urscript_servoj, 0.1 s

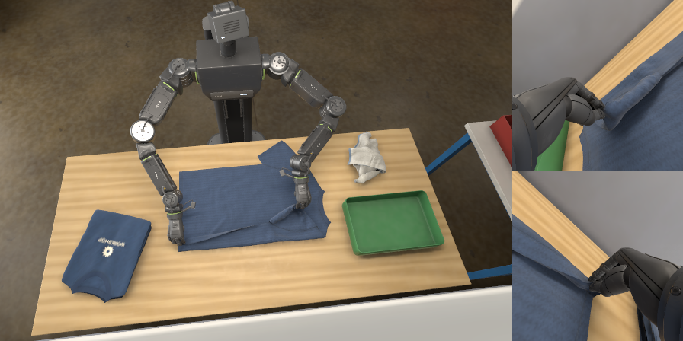R joints 79 38 -108 64 24 -24 83, 723 -270 39, 34 0 -94, 94 0 34, 0, tips 11 33 105, 19 42 105, 5 43 106, -11 38 102, -23 40 92. L joints 63 52 -77 97 28 -50 62, 631 246 88, 26 0 -97, -97 0 -26, 0, tips 11 -36 104, 19 -44 106, 3 -37 104, -11 -38 102, -24 -40 92. Torso joints 704. Base. Camera 1037 3 1320, -44 6 -90, 11 99 1
servoj([1.3715, 0.6551, -1.8916, 1.1138, 0.4165, -0.4253, 1.4454]) # right
rq_move(255) # right
set_thumb([0.011, 0.033, 0.105]) # right
set_index([0.019, 0.042, 0.105]) # right
set_middle([0.005, 0.043, 0.106]) # right
set_ring([-0.011, 0.038, 0.102]) # right
set_little([-0.023, 0.040, 0.092]) # right
servoj([1.0995, 0.9162, -1.3360, 1.6919, 0.4888, -0.8802, 1.0864]) # left
rq_move(255) # left
set_thumb([0.011, -0.036, 0.104]) # left
set_index([0.019, -0.044, 0.106]) # left
set_middle([0.003, -0.037, 0.104]) # left
set_ring([-0.011, -0.038, 0.102]) # left
set_little([-0.024, -0.040, 0.092]) # left
set_torso([0.704])
set_base([0.000, 0.000, 0.0000])

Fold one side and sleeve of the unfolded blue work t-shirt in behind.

servoj([1.3587, 0.6637, -1.8740, 1.1255, 0.3798, -0.4321, 1.4639]) # right
set_thumb([0.018, 0.072, 0.080]) # right
set_index([0.014, 0.019, 0.093]) # right
set_middle([0.004, 0.030, 0.099]) # right
servoj([1.0874, 0.9200, -1.3329, 1.7054, 0.4661, -0.8873, 1.1102]) # left
set_thumb([0.019, -0.071, 0.080]) # left
set_index([0.015, -0.019, 0.093]) # left
set_middle([0.005, -0.030, 0.099]) # left
set_little([-0.023, -0.040, 0.092]) # left
